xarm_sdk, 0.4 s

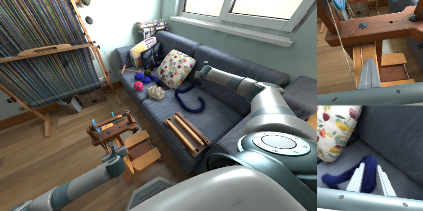R 709 -744 748, 51 -51 -70, -70 -71 0, 31. L 505 104 585, 72 8 -69, 12 -99 0, 0. Base. Head -26 47. Camera 127 -37 1302, 61 -30 -73, -43 -90 0
right.set_servo_cartesian([708.6, -744.0, 748.1, 179.9, -45.9, -44.5])
right.set_gripper_position(209)
left.set_servo_cartesian([505.2, 104.4, 585.3, -180.0, -46.2, 6.6])
left.set_gripper_position(0)
base.move(0.0, 0.0, 0.0)
head.move(-25.8, 47.0)

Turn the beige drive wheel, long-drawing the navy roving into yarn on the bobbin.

right.set_servo_cartesian([708.0, -743.8, 748.7, 179.9, -46.0, -44.5])
right.set_gripper_position(183)
left.set_servo_cartesian([506.0, 104.7, 587.1, -180.0, -46.8, 6.5])
left.set_gripper_position(1)
base.move(-0.2, 0.0, 0.0)
